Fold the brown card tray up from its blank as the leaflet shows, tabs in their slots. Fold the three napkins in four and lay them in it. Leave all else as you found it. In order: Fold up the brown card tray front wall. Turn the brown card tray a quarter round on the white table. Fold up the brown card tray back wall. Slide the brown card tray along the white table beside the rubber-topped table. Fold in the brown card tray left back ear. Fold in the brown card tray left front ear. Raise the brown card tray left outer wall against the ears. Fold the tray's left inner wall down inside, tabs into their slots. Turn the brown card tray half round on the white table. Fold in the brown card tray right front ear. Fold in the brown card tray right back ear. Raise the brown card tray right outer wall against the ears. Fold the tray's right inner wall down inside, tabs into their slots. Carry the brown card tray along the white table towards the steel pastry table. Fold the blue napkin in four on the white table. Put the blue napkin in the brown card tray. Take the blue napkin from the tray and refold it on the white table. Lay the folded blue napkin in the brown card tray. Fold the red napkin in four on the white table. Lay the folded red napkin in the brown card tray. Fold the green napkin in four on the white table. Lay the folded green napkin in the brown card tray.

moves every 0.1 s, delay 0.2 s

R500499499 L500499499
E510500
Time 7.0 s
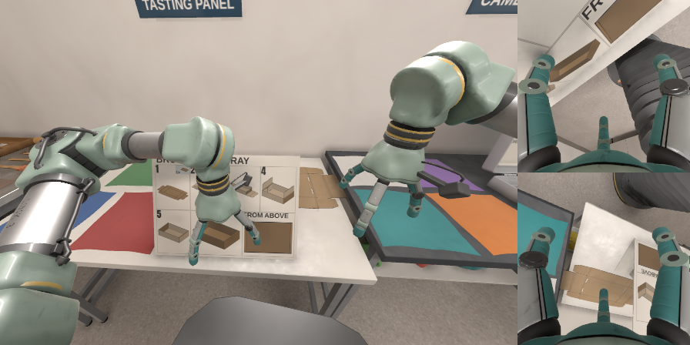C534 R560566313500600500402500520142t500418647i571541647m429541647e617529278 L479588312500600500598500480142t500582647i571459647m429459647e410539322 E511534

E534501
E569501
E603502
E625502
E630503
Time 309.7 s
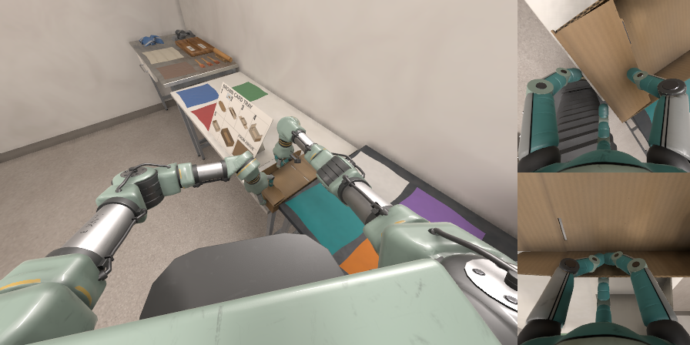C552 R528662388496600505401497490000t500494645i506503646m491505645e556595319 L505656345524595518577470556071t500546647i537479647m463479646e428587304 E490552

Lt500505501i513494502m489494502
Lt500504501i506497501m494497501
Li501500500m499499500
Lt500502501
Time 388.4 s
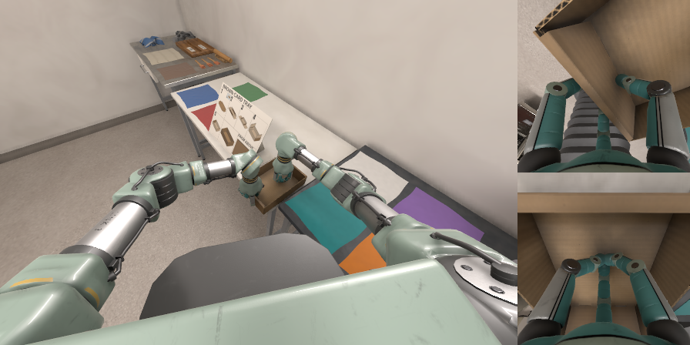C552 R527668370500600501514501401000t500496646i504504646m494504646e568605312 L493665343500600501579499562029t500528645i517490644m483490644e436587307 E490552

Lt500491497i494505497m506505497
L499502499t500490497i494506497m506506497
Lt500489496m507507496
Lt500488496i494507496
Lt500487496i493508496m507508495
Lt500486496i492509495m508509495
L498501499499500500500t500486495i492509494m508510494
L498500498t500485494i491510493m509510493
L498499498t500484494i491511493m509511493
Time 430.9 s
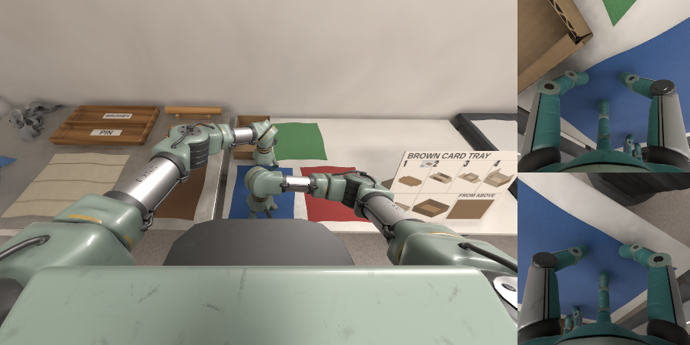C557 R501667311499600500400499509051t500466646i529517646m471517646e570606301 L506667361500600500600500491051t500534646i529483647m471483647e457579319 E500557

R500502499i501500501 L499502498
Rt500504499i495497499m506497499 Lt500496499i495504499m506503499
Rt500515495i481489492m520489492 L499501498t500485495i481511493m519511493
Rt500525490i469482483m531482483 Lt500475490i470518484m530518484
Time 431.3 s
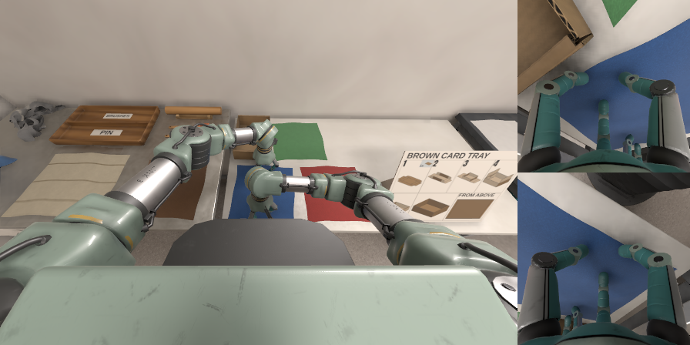C557 R501667312499600500400499509050t500466646i528517646m471517646e570606301 L506667362500600500600500491051t500534646i529483646m471483646e457579319 E500557

Rt500524490i472484483m529483483 Lt500477490i472516484m529517484
Rt500511497i488493495m512493495 L500499499t500489497i488507495m512507495
Rt500480509i521514511m479514511 Lt500521509i523485512m477485512
Rm479515511 L499498498t500525509i528482512m472482512
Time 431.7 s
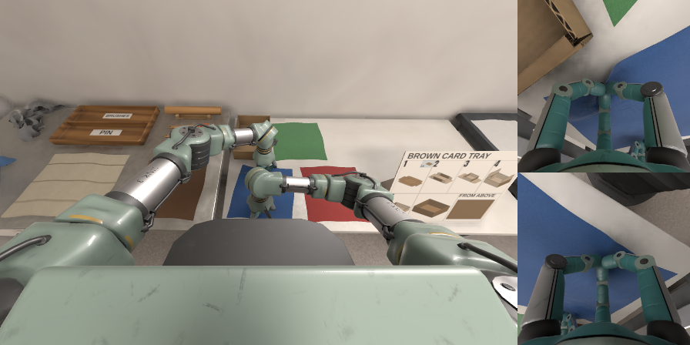C557 R501668311499600500400499509000t500490638i506501635m494501635e570606300 L506668361500600500600500491001t500512638i506498636m493498636e457579319 E500557

hold
Rt500490502 Lt500514503i513492503m487492503
Rt500493501i506503502m494504502 Lt500507500i508496501m492495501
Rt500493500 Lt500504499
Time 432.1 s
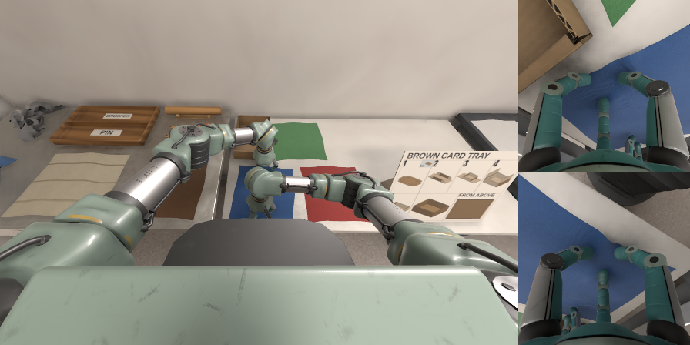C557 R501667311499600500400499509038t500474645i524514645m477513645e570606301 L507667362501600500600499491047t500533647i527484647m473485647e457579320 E500557

Rt500493500i505503502m494504502 Lt500501498
Ri505503502 Lt500498498m495497501
Rt500500501i505503502m493504502 Lt500495500
Rt500502501i506503502 Li505499501m496498501
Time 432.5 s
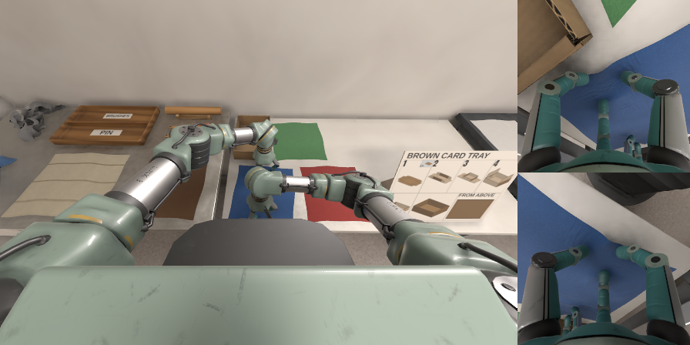C557 R501667311499600500400499509044t500467645i525515646m476514646e570606301 L506667362500600500600500491052t500537646i528483646m471483646e457579319 E500557

Rm493504502
Rt500502501i507502502m493504502 Lm497498501
hold
Li504500502m497499502
Rm494502501
Ri507502501
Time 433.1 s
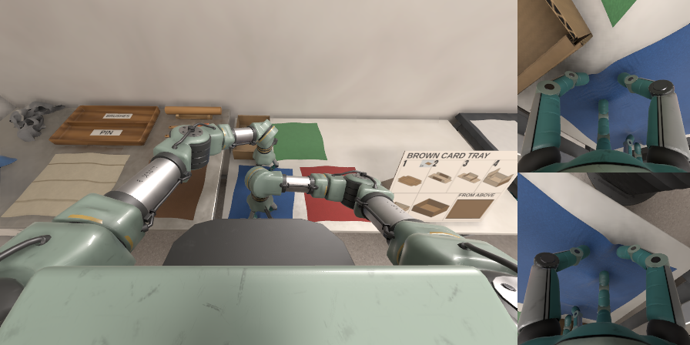C557 R501667312499600500400499509046t500469647i526516647m473517647e570606301 L506667362500600500600500491049t500532646i528483646m472483646e457579319 E500557

R500501499 Lm498499501
Rm495501501 L499502498
Rm496501501 Li503500501m498499501
R500502498
Ri505501502m497500501 Lm498500501
Rm498500501 L499501498
Lm499500501
R500501499i504501501m499500501 L499502498i503501500
hold
R500502499m500499501 Li502501500m499500500
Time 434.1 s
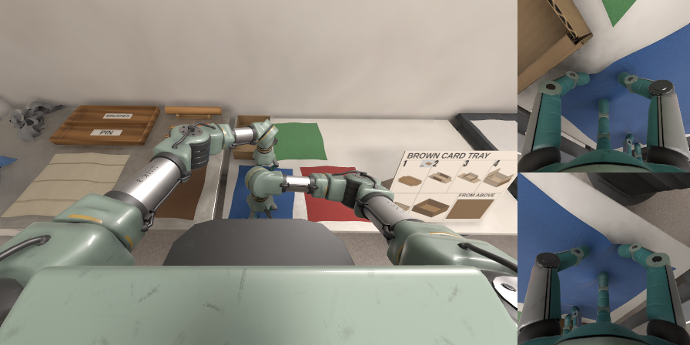C557 R501667312499600500400499509049t500469647i529516647m471517647e571606301 L506667361500600500600500491048t500532646i529484647m472484647e457579319 E500557

Ri503501501 L499501498
Rm500499500
Ri502501501 L499501498i501500500
L499502498
Li500500501
Ri501501501m501500500 Li499500500
R500501498
Lm500500501
R500502498i501501501
Rt500499499
Ri501501500m501500499 Li499499501
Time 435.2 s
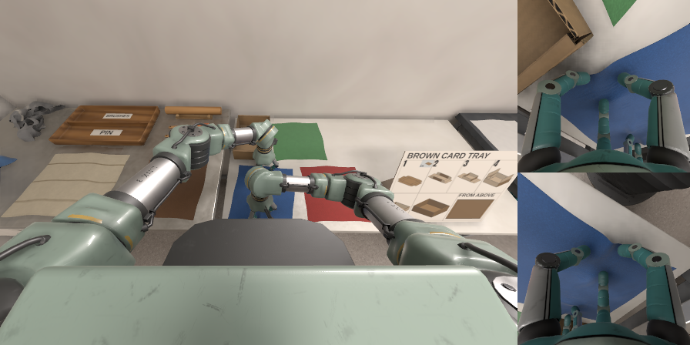C557 R501667312499600500400499509048t500469647i528516647m472516647e570606301 L506667361500600500600500491048t500532646i528485646m472484647e457579319 E500557

hold
R501501499i501501500
Rt500501501i501501501 L499501498i499499500m501500500
R501501499
L499502498
R500502499
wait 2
Rt500499500i500501501
R500501499
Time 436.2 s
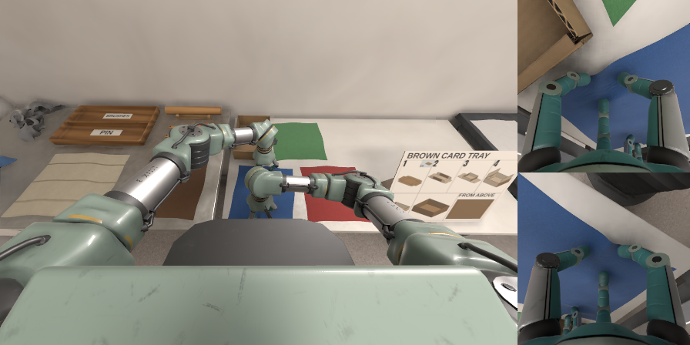C557 R501667311499600500400499509046t500469647i528516647m473515646e570606301 L506667362500600500600500491047t500532646i527484647m473484647e457579319 E500557

hold
hold
R501502500i501501501
hold
hold
Li501500500
L499502498
hold
hold
hold
R500501499i500501500 Li501500501
hold
R500502499
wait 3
Lm499500501
R501501500
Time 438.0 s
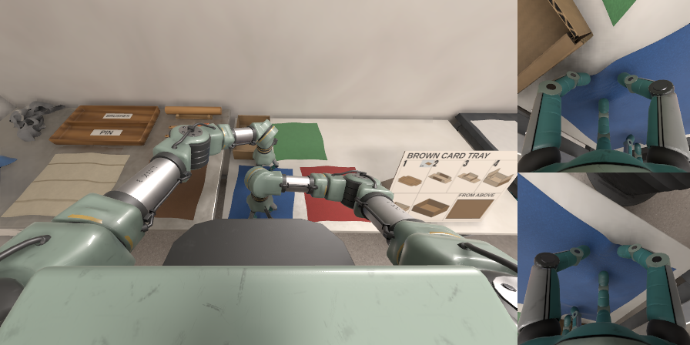C557 R501667311499600500400499508047t500469646i527516646m473515646e570606301 L506667362500600500600500491046t500532646i527484647m473485647e457579319 E500557

hold
hold
R500502499
hold
Ri500500501
hold
Lm499499500
R501501500i501500501
hold
Rt500500501 Li502499501
R501502499 L499501498
hold
R500502499 L499502498
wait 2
R500501499 Li503500501
hold
Lm500500501
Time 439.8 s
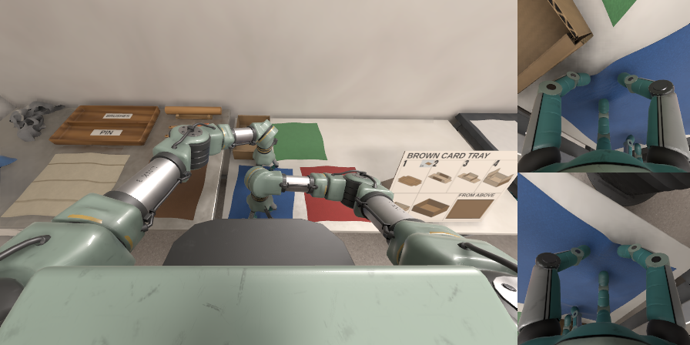C557 R501667311500600500400500509046t500469647i527516647m473515646e570606301 L506667362500600500600500491047t500532646i527484647m473484646e457579319 E500557

R501502499t500500499
L499501498
hold
hold
Lm499499501
L499502499
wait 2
L499502498
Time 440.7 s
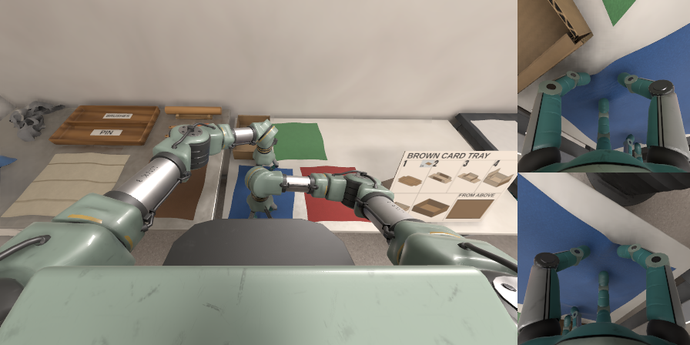C557 R501667311499600500400499509046t500469646i527516647m473515646e571606301 L506667361500600500600500491047t500532646i527484647m473484647e457579319 E500557

hold
Li502499500m499499500
R500502500 L499501498
hold
L499501498
R501502499 L499502499
Rt500500501
hold
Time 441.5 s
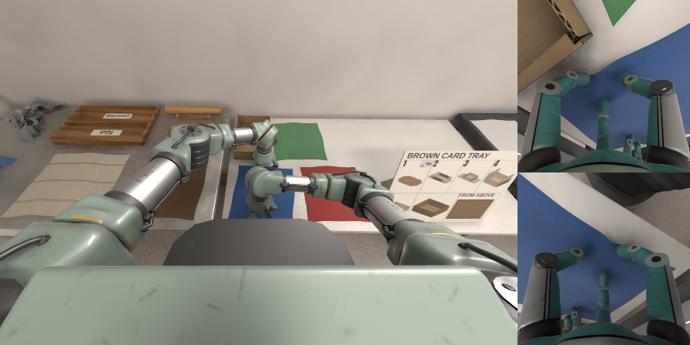C557 R501667311499600500400499509046t500469646i527515647m473515646e570606301 L506667361500600500600500491047t500532646i528484646m473484646e457579319 E500557

Li501499501
Ri501501500 L499501498
hold
R500501499t500499500 L499502498
R500501499
hold
R500502499t500498501
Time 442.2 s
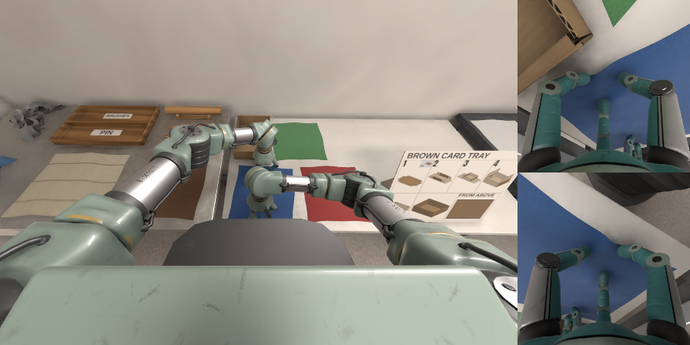C557 R501667311499600500400499509046t500470647i527516646m473515646e570606301 L506667362500600500600500491047t500532646i528484646m473484646e457579319 E500557

Lm500500501
L499501498
hold
Ri501500501 L499502498i500500501
hold
R501501499
Rt500498500 L499502498
R501502499
hold
L499501498
hold
L499502498
Ri500501501
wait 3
Ri501501501 L499501498i500499500
hold
Rt500500501
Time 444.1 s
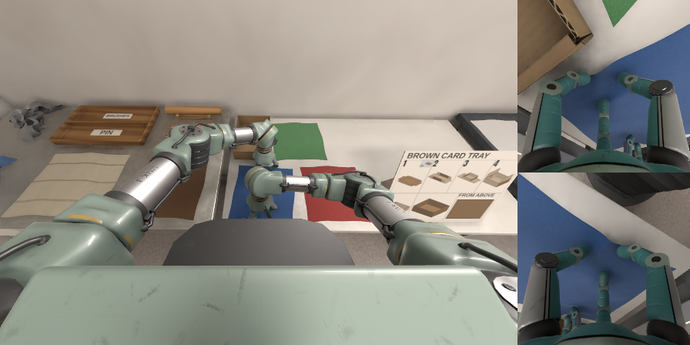C557 R501667311499600500400499508047t500468646i527516647m473515646e570606301 L506667362500600500600500491047t500532646i527484647m473484647e457579319 E500557

hold
hold
R500501499
hold
hold
R500502499 Lm500499500
hold
Li501500500
L499501498
R501501499
Rt500500499i501501500 L499502498
hold
R500502499
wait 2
Ri501500501
Rt500500501
Lm500501500
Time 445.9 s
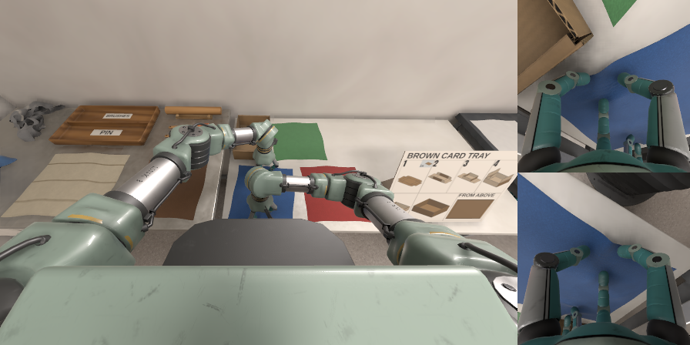C557 R501667311499600500400499509047t500469647i527516647m473515646e570606301 L506667362500600500600500491047t500532646i527484646m473484646e457579319 E500557

hold
hold
hold
Lm500499500
hold
Li500500501m500499501
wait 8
L499501498
Lm499499500
L499502498
hold
Li501500500
hold
hold
hold
Lm500500501
hold
hold
Rt500500499i501500501
hold
Lm499499501
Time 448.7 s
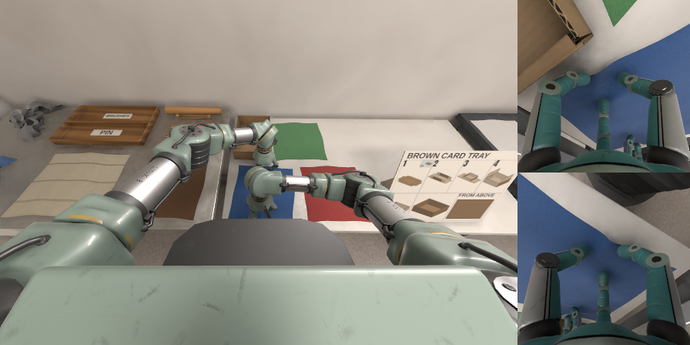C557 R501667311499600500400499509046t500469646i527516647m473515646e570606301 L506667362500600500600500491047t500532646i527484646m473485646e457579319 E500557

hold
Rt500500501
hold
hold
hold
hold
hold
Rt500499500
Lm498499501
Li500500501
Ri501501500
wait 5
Rt500498501
hold
Ri501501501 Li501499500
hold
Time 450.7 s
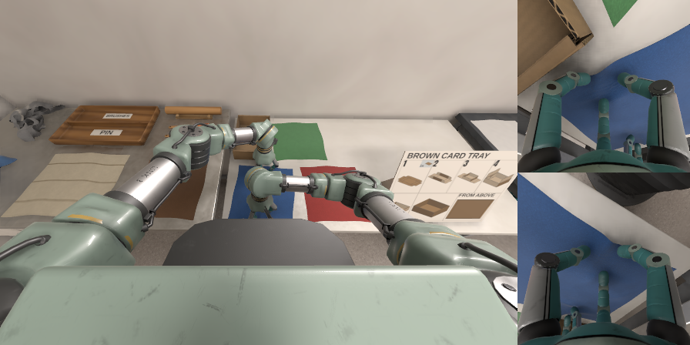C557 R501667311499600500400499509046t500469646i527516646m473515646e570606301 L506667362500600500600500491047t500532646i527484647m473484647e457579319 E500557

hold
hold
Li501500501
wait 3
R501502499
Rt500498501
Ri501501501
hold
Li502500500
hold
Rt500497501
R501501499
hold
Li501499501
R500502499
hold
Rt500498500
Lm498499501
hold
hold
R501501499
hold
R501502499t500500501
hold
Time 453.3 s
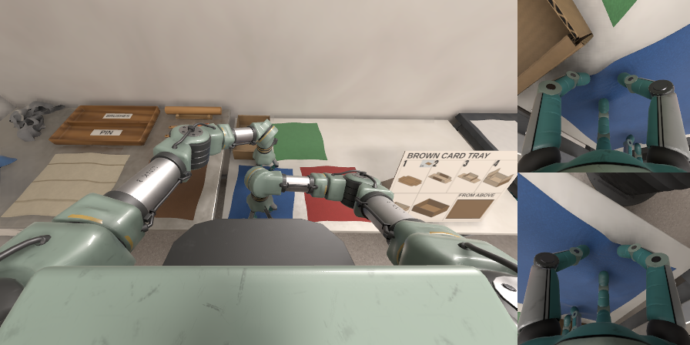C557 R501667311499600500400499509047t500467647i527516647m473515646e570606301 L506667362500600500600500491047t500532646i527484647m473484647e457579319 E500557

L499501498
hold
L499502498
R500501499t500500499
hold
R500502499i501500500
hold
hold
hold
Rt500500501
hold
Li501500500
hold
hold
Ri501500501
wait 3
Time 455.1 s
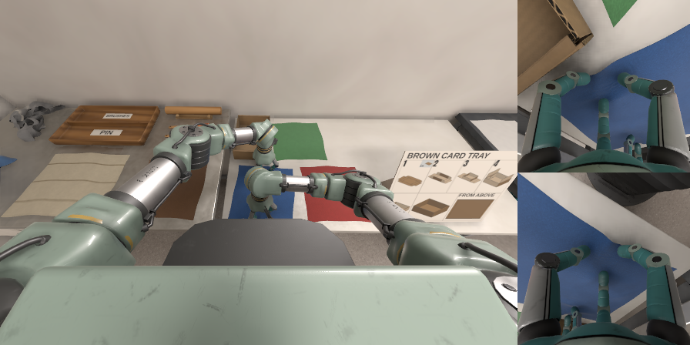C557 R501667311500600500400500509047t500469647i527516646m473515646e570606301 L506667362500600500600500491047t500532646i527484646m473484647e457579319 E500557

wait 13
Rt500501500
hold
hold
Li500500501
hold
hold
hold
Rt500499499i500501500
hold
Rt500499500 L499501497m498499500
Li501500500
Rm500500501 L499502497
L499502498
Lt500496500i496503500m503502500
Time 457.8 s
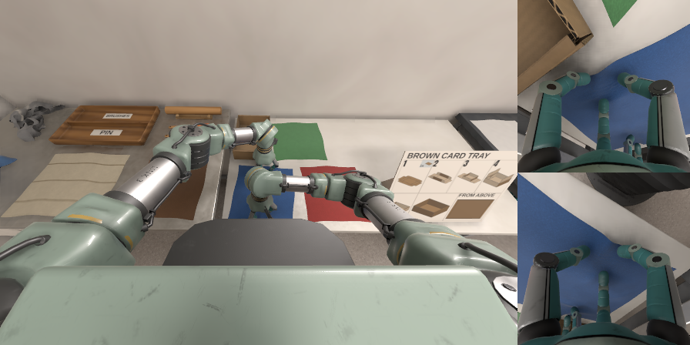C557 R501667311499600500400499509046t500469646i527516646m473515646e570606301 L506667362500600500600500491047t500532646i527484647m472484647e457579319 E500557

R501502499 Lt500489500i490506500m510505500
Ri501501501 Lt500489500i490506500m510505500
Rt500500501m499501501 Lt500489500i490506500m510505500
Lt500495498i493504497m507504497
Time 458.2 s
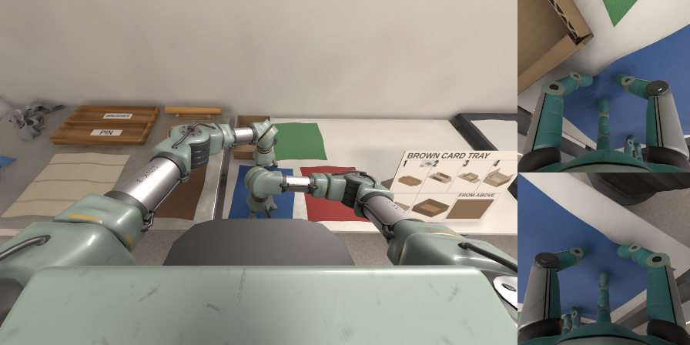C557 R501667311499600500400499509046t500469646i527516646m473515647e570606301 L506667362500600500600500491035t500525646i522488646m477487646e457579319 E500557

Lt500485493i480511489m520512489
Lt500476486i471516478m531518478
R500502499i500500501 L500500499t500477487i473515479m527516480
L500500499t500483490i477513482m523511483
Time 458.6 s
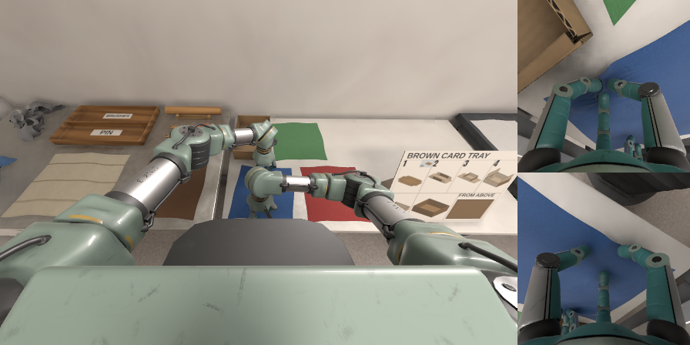C557 R501667311499600500400499509046t500469647i527516647m473516647e570606301 L506668361500600500600500491004t500512642i508496641m490495641e457579319 E500557

Rt500499500 L499501499m520507486
R500501499m499501500
Rt500499500 Lm520507487
R501502499 L499501498t500485491i479514483m519506488
Lt500486492i480513485m518506489
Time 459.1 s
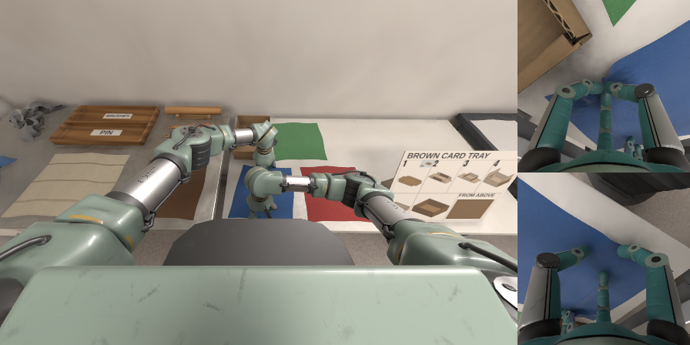C557 R501667311499600500400499509047t500469647i527516647m472516647e570606301 L506668361500600500600500491000t500508641i506495642m493501639e457579319 E500557

Rm501500500 Lt500487493i481513486m517505490
L499502499t500488493i482512487m516505491
Lt500489494i483511488m515504492
L499502499t500490495i486510490m513502494
Ri501500500m501500499 L499501498t500492496i488509492m511501496
Lt500493497i490508494m509500497
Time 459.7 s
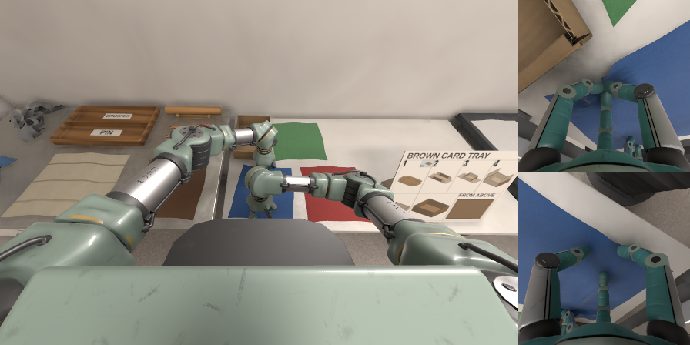C557 R501667311499600500400499509047t500469647i527516647m472516647e571606301 L506668362500600500600500491000t500508642i506495642m493501640e458579319 E500557

Lt500495498i491507495m507499498
Lt500496499i494505497m505498500
Lt500498499i496504498m503497501
Rm500500501 Lt500500501i498503499m501496502
Lt500501501i500502501m500495503
R500502499 Lt500502501i501501501m499495502
Lt500502501i501501501m499495502
L499502498t500502501i502501501m499495502
Lt500502502i502500502m499496502
Lt500503502i503500502m498496502
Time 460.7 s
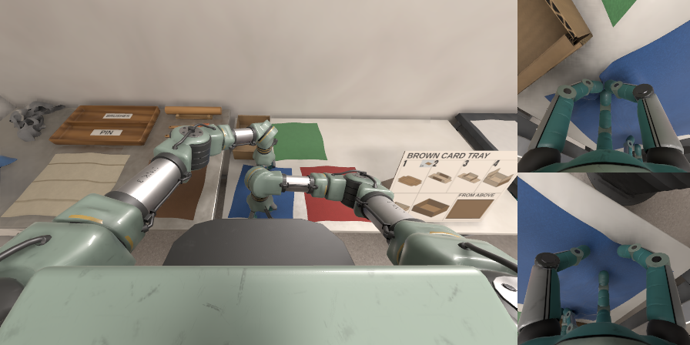C557 R501667312499600500400499509046t500469647i527516647m473515647e570606301 L506667362501600500600499491003t500510644i507494644m490497644e457579319 E500557

Rm499500500
L499502498
R501501499i500501500
hold
R501502499 L499501498
Rm499501500
hold
Rt500499500 L499502498
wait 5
Ri500500501
hold
hold
Rm500500501
Ri500500501 L499501498
hold
L499502498
Lt500501500i500501500m501499500
Lt500498499i496503498m505501498
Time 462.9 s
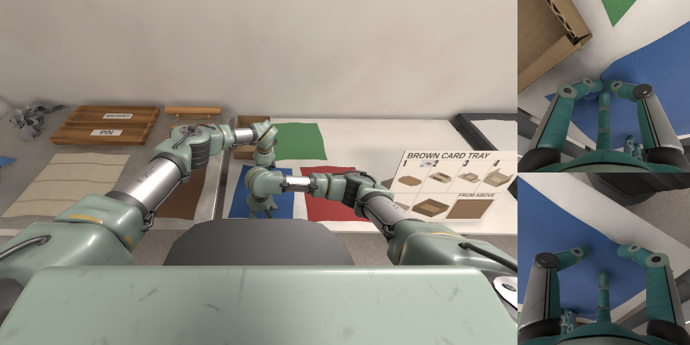C557 R501667311499600500400499509047t500468646i527516647m473516647e571606301 L506667362501600500600499491005t500510645i508495645m490495645e457579319 E500557

Lt500497499m505502498
L499501498t500496498i494504497m507503497
Lt500496498i493504496
L499502498i494504497
Lt500497499m504500498
Lt500498500i495503498
R501501499 Lm503499499
Li496503498
R501502499 Lt500499500i497502499m502499500
Rt500501500i501500500m499500500 Lt500501500i498502499m501498500
L498501498t500501501i499501500m500498501
Lt500502501i500501500
Lm499497501
L499502498i500500501
Lt500502501
Li501500501m499498501
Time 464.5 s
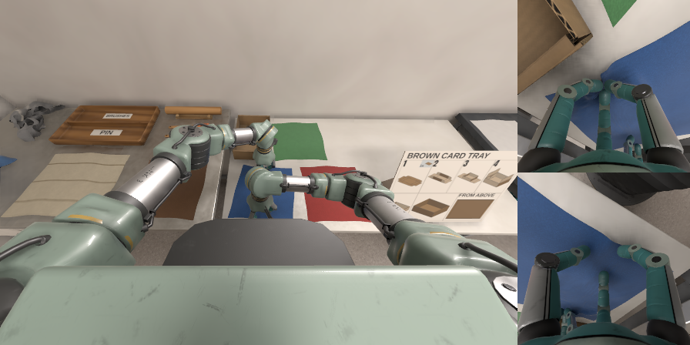C557 R501667311499600500400499509047t500469646i527516647m473516647e571606301 L506667362501600500600499491004t500510645i508495645m490496645e457579319 E500557

hold
hold
Ri501500500
Rt500499501
hold
R500502499
Rt500499500 Lm499498501
Rm500500499
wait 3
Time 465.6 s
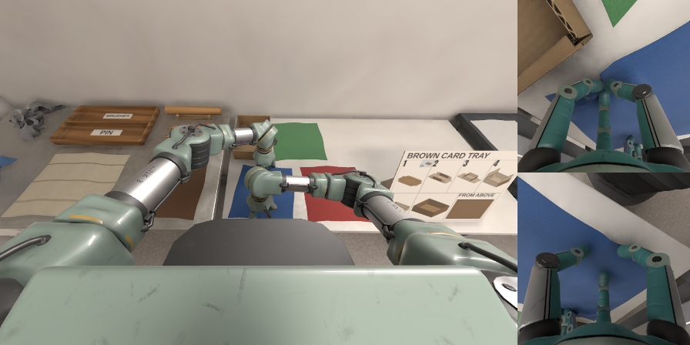C557 R501667311500600500400500509047t500469646i527516646m473516646e570606301 L506667362501600500600499491005t500510645i508495645m489495645e457579319 E500557

Rm500500501
hold
hold
R501501499i500500501
hold
R501502499
hold
L499501498
L499502498
hold
hold
R501501499
hold
R501502499t500500501
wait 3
R500502499
Rt500499500
hold
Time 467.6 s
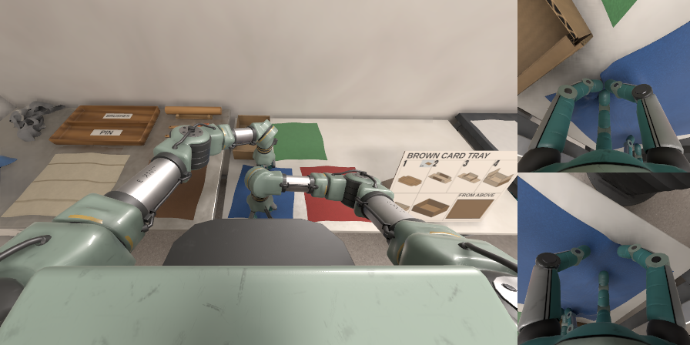C557 R501667311500600500400500509046t500469647i527516647m473516647e570606302 L506667362501600500600499491005t500510645i508495645m489495645e457579319 E500557

hold
R501501499 Lt500499500i499501500m502500500
Lt500493497i491506495m510504495
R501502499 Lt500486492i482511487m518509488
Ri501500500 Lt500483490i478514483m522511484
Lt500485491i479513485m519508488
Lm516506490
Lt500486492i480513486
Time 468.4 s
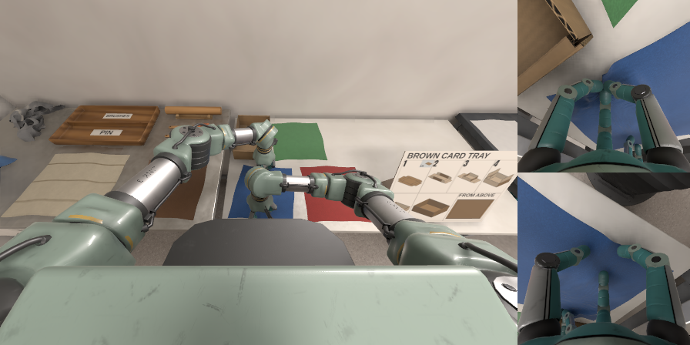C557 R501667311499600500400499509046t500469647i527516647m473516647e570606301 L506667362501600500600500491000t500508645i508495645m494500642e457579319 E500557

Rt500499500
L499502497i481512486m515506490
Lt500487492i481512487m515505491
hold
Lm514505491
hold
Ri500500501
hold
hold
hold
hold
hold
hold
Rm499501500
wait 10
Ri501501500m501500500
hold
Rt500500501
hold
hold
hold
hold
Rt500499500
Ri501499501
R500501499
Rm499500500
R500502499
hold
